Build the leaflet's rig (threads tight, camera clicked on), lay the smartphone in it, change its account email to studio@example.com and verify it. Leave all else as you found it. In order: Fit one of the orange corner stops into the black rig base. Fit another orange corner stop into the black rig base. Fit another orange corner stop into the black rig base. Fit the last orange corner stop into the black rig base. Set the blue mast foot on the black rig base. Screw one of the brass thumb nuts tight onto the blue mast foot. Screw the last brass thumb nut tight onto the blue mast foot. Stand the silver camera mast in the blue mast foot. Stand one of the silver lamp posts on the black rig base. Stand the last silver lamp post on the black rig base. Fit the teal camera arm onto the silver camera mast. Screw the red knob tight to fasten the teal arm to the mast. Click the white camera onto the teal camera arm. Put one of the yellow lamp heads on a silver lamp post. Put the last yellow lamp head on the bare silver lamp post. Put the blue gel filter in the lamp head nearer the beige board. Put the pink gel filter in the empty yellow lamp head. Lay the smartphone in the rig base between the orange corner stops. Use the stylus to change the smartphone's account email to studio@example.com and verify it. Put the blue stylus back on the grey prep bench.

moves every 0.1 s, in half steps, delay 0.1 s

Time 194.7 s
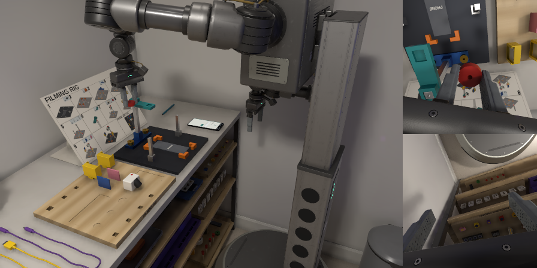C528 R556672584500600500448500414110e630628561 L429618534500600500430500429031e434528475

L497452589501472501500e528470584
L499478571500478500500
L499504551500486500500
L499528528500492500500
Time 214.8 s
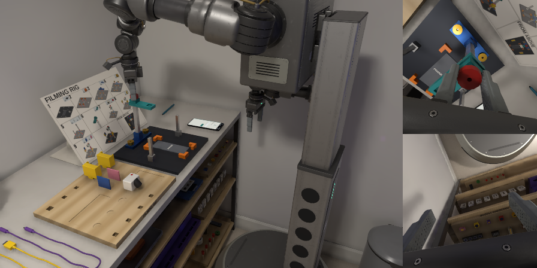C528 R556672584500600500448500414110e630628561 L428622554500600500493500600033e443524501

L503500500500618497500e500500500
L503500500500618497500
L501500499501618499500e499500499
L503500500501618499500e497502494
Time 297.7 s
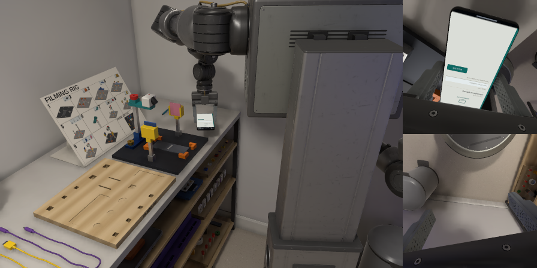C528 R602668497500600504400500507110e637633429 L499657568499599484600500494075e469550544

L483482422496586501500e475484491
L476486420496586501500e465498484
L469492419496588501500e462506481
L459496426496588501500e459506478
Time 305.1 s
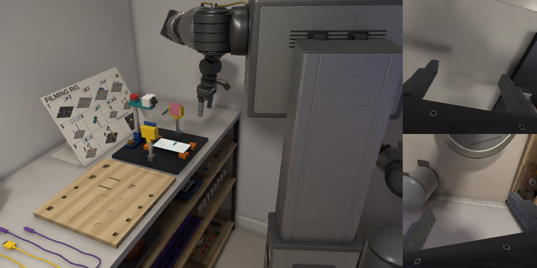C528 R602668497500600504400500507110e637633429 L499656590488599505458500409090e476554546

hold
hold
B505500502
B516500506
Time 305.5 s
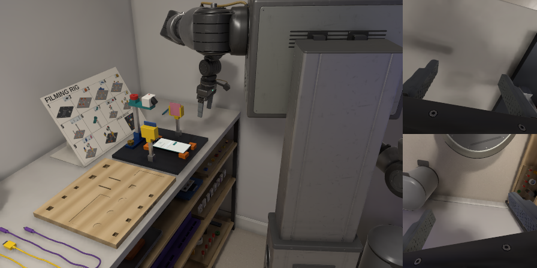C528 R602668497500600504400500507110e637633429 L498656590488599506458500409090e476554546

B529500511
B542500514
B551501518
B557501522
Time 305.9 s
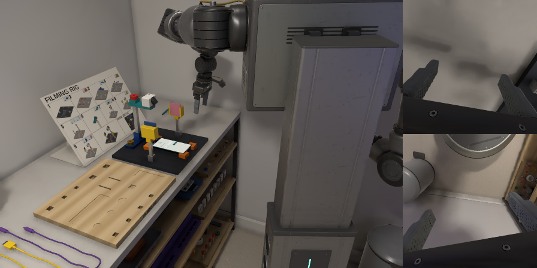C528 R600668512500600504400500503110e637633443 L493656601487599506461500408090e472554554

L497500500 B561501523
B560501522
B554501521
B546501518
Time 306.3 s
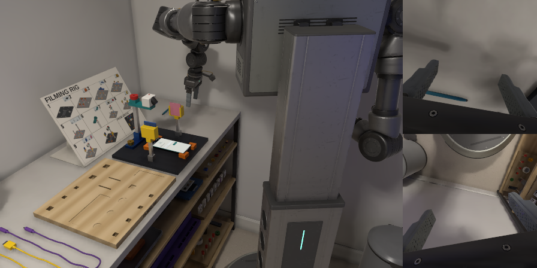C528 R596668541500600503400500496110e638633473 L482656622487599504468500405090e465554573

L501496496 B536500514
B523500509
B509500504
hold
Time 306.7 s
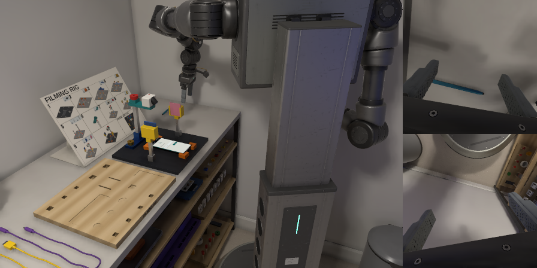C528 R592668556500600503400500493110e637633493 L476657633487599504471500404090e460554585

hold
hold
hold
hold
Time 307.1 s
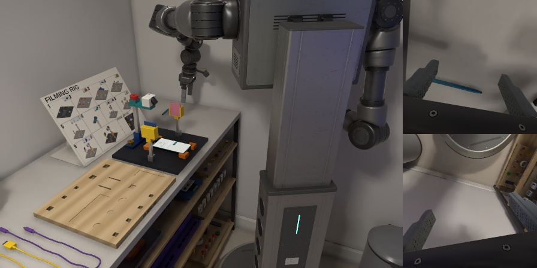C528 R593668555500600504400500493110e637633493 L476656632487599504471500404090e460554585

hold
hold
hold
hold
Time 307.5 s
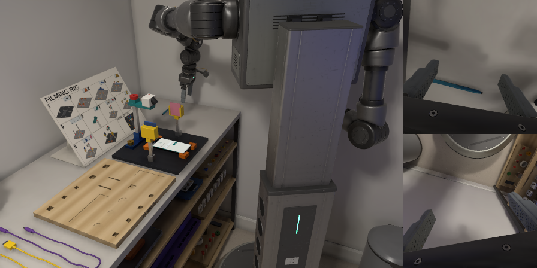C528 R593668555500600504400500493110e637633493 L476656632487599504471500404090e460554585

hold
L487504501499482499460
L475504499500464497460
L465506498500446494460
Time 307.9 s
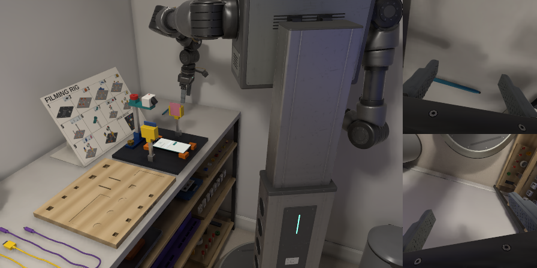C528 R593668555500600504400500493110e637633493 L474657632487599502480500402090e460554585

L456508501500432494460
L449512502502424493463
L449512502502422493500
L449512502503420492500
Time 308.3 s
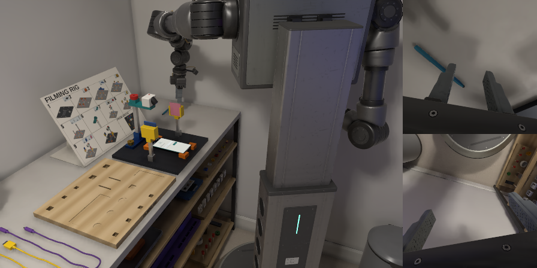C528 R593668555500600504400500493110e637633493 L465659632492600498530500405035e458558583

L449510502504420493500
L449510502504422496500
L452510505504426496500
L460514505506438497500
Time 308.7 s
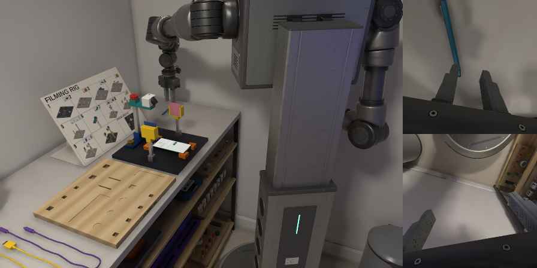C528 R592668555500600504400500493110e637633493 L454661633498600497578500437032e456563581

L470516504504454499500
L482524501503474500500
L493528501503488500500
L499522501
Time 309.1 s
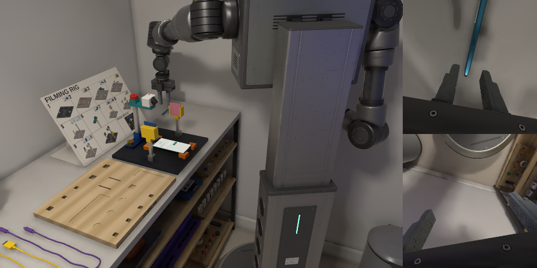C528 R592668555500600504400500493110e637633493 L448665633500600500593500463032e456567580

hold
hold
hold
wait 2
L500500500
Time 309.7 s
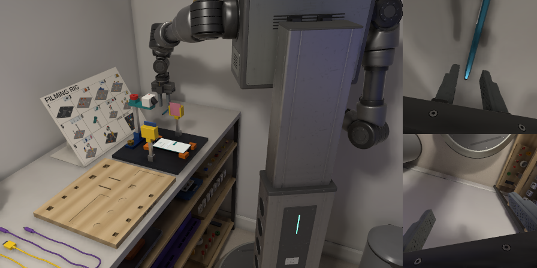C528 R593668555500600504400500493110e637633493 L448667633500600500593500463032e458569580

hold
L499500499
hold
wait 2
L500518500
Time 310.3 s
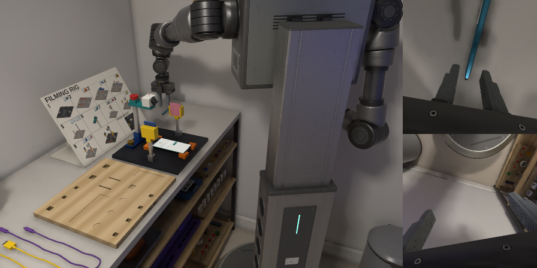C528 R593668555500600504400500493110e637633493 L448667633500600500593500463032e458569580

L499538499
L500544497
L500536500
L501522501500502500500
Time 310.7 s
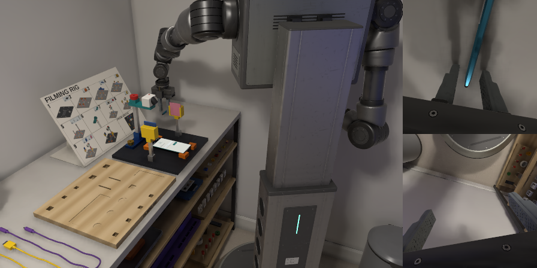C528 R593668555500600504400500493110e637633493 L448674633500600500593500463032e465575581

hold
hold
L500500500500500500468
hold
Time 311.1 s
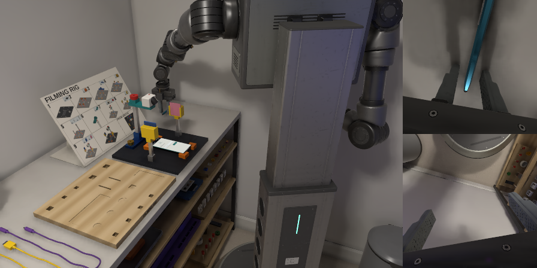C528 R593668555500600504400500493110e637633493 L448676633500600500593500463032e470578582

hold
hold
hold
hold
hold
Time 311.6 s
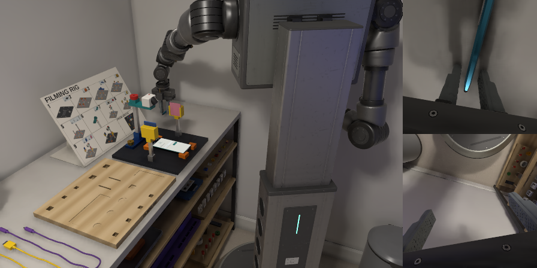C528 R593668555500600504400500493110e637633493 L448676633500600500593500463019e470578582

L500500500
hold
hold
L500482497
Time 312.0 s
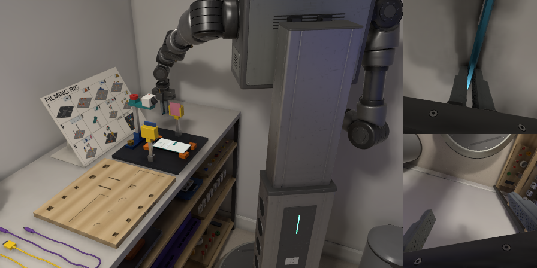C528 R593668555500600504400500493110e637633493 L448676633500600500593500463009e470578582

L504464496e432460490
L520456492e414454477
L543464478
L567464469
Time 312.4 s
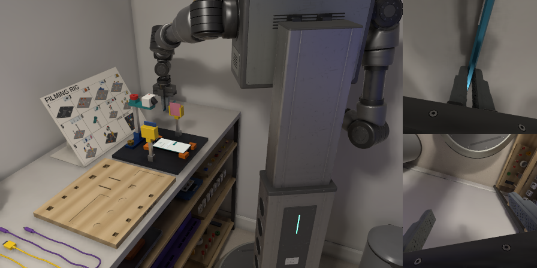C528 R592668555500600504400500493110e637633493 L451670632500600500593500463009e459571579

L588462462
L597462457
L601464453
L601464453e497488503
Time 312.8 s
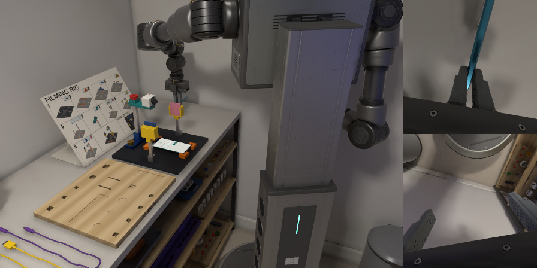C528 R593668555500600504400500493110e637633493 L469661624500600501593501463009e447567573

L603464454e510476516
L604462453e521464527
L606464451e530456535
L601464453e539456538
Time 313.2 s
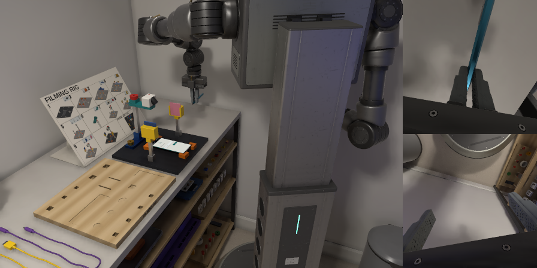C528 R592668555500600504400500493110e637633493 L490653614500600501593500463009e448562576

L601464453e550458541
L601464453e560456542
L600464454e568452542
L594464457e573458538
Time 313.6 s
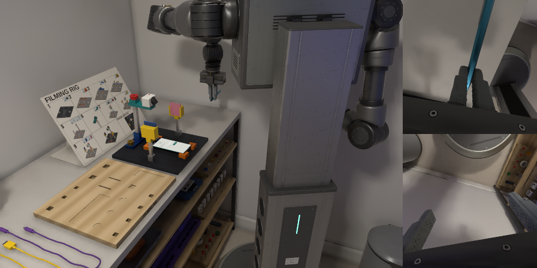C528 R592668555500600504400500493110e636633493 L511646604500600501593500463009e458553584

L584468461e573468533
L566476470e559472524
L544484480e544468516
L523490489
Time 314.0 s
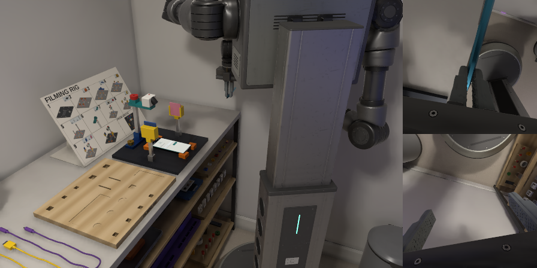C528 R593668555500600504400500493110e637633493 L528639596500600500593500463009e472545591

hold
hold
hold
B500500505
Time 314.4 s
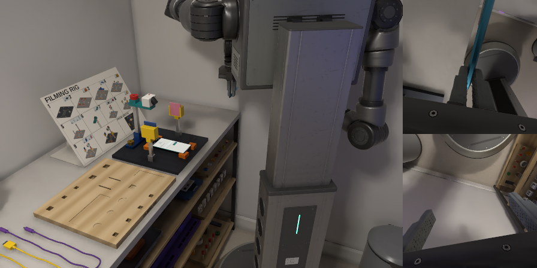C528 R593668555500600504400500493110e636634493 L529639595500600500593500463009e475543592

B500500517
B500500530
L496500499 B500500532
B500500520
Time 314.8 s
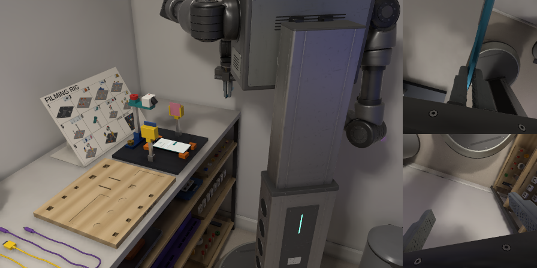C528 R589668557499600504401500487110e636634496 L523639593500600500595500468009e471543588

L500500500 B498500510
B493500513
B487500525
B481499538
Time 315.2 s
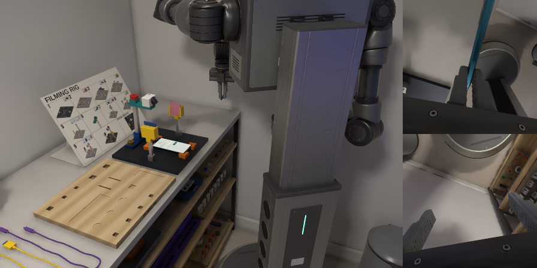C528 R586668556499600503402500482110e636634499 L519639589500600500596500473009e465543581

B475499550
L494498494 B471498559
R499498499 B467498566
L501498499 B464498571
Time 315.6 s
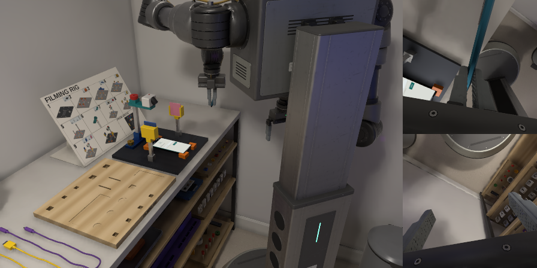C528 R576668547499600503406500466110e636634498 L505639568500600500599500489009e455543555

R501500499 B463498573
B462497576
B463497574
B465498570
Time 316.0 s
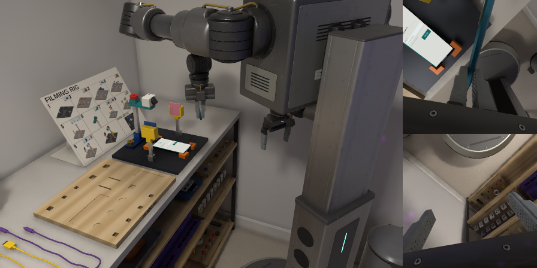C528 R567668531498600503416500446110e636634498 L493639536500600500599500512009e447543512

B468498563
B472498556
B476499548
B481499536
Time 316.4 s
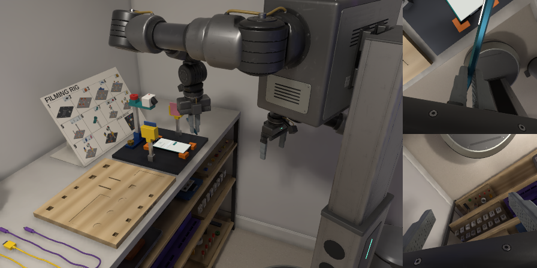C528 R563668517498600503428500431110e636634497 L489639507500600501595500530009e448543474

L500502503 B487499525
R500500503 B494499513
R501502504 L500502506
hold
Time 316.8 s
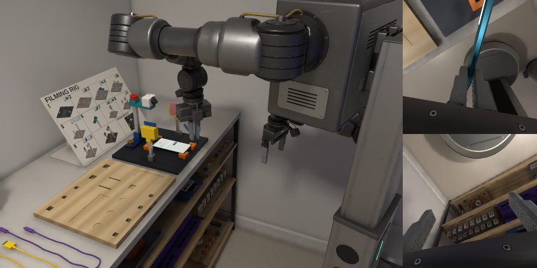C528 R562668512497600503433500426110e636634497 L489639498500600501593500536009e451543458

hold
hold
hold
hold
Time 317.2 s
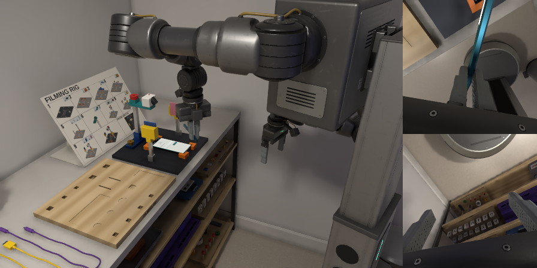C528 R562668512497600503432500426110e637634497 L489639498500600500593500536009e451543459

hold
L499498501 B500500500
L500480500
L500464500
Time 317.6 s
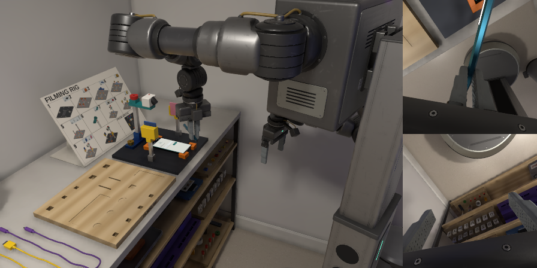C528 R562668512497600502433500426110e637634497 L488638498500600500593500536009e451543458

L494470506506494503500
L488488511511488506500
L477512522520482509500
L467532529527474513500
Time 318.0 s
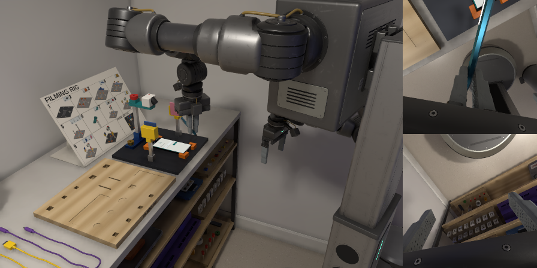C528 R562668512497600503433500426110e637634497 L487634500497600506591500542009e451539457

L455548534534464520500
L447556543539458526500
L441558546540454533500
L441556546537454536500
